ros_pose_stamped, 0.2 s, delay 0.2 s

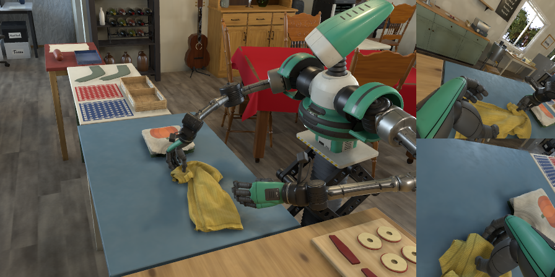R 597 -168 822, -13 22 -97, 51 -82 -26, 37, tips 15 22 124, 21 74 125, 4 74 125, -13 72 122, -28 74 109. L 505 216 981, -1 -93 -38, -100 1 1, 59, tips 15 -10 124, 21 -84 125, 4 -84 125, -13 -84 121, -28 -87 109. Base. Camera 989 1003 1596, -36 -81 -46, -92 38 4
right_pose: {position: {x: 0.5970, y: -0.1676, z: 0.8220}, orientation: {x: -0.954, y: -0.272, z: 0.033, w: 0.125}}
right_gripper: {position: 0.0368}
right_thumb: {thumb_x: 0.0151, thumb_y: 0.0222, thumb_z: 0.1239}
right_index: {index_x: 0.0207, index_y: 0.0739, index_z: 0.1249}
right_middle: {middle_x: 0.0036, middle_y: 0.0743, middle_z: 0.1251}
right_ring: {ring_x: -0.0126, ring_y: 0.0724, ring_z: 0.1217}
right_little: {little_x: -0.0276, little_y: 0.0742, little_z: 0.1093}
left_pose: {position: {x: 0.5054, y: 0.2155, z: 0.9812}, orientation: {x: 0.584, y: -0.590, z: 0.390, w: 0.398}}
left_gripper: {position: 0.0592}
left_thumb: {thumb_x: 0.0147, thumb_y: -0.0099, thumb_z: 0.1245}
left_index: {index_x: 0.0212, index_y: -0.0842, index_z: 0.1250}
left_middle: {middle_x: 0.0038, middle_y: -0.0840, middle_z: 0.1253}
left_ring: {ring_x: -0.0126, ring_y: -0.0844, ring_z: 0.1215}
left_little: {little_x: -0.0277, little_y: -0.0867, little_z: 0.1094}
base: {forward: 0.0000, left: 0.0000, turn_left: 0.000}

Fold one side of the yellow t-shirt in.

right_pose: {position: {x: 0.5969, y: -0.1680, z: 0.8216}, orientation: {x: -0.954, y: -0.272, z: 0.033, w: 0.125}}
right_gripper: {position: 0.0087}
right_thumb: {thumb_x: 0.0162, thumb_y: 0.0421, thumb_z: 0.1191}
right_index: {index_x: 0.0209, index_y: 0.0618, index_z: 0.1231}
right_middle: {middle_x: 0.0046, middle_y: 0.0661, middle_z: 0.1237}
right_ring: {ring_x: -0.0126, ring_y: 0.0668, ring_z: 0.1217}
right_little: {little_x: -0.0277, little_y: 0.0684, little_z: 0.1093}
left_pose: {position: {x: 0.5053, y: 0.2156, z: 0.9812}, orientation: {x: 0.584, y: -0.590, z: 0.390, w: 0.398}}
left_gripper: {position: 0.0595}
left_thumb: {thumb_x: 0.0148, thumb_y: -0.0100, thumb_z: 0.1245}
left_index: {index_x: 0.0212, index_y: -0.0838, index_z: 0.1250}
left_ring: {ring_x: -0.0125, ring_y: -0.0843, ring_z: 0.1215}
base: {forward: 0.0001, left: 0.0000, turn_left: 0.000}
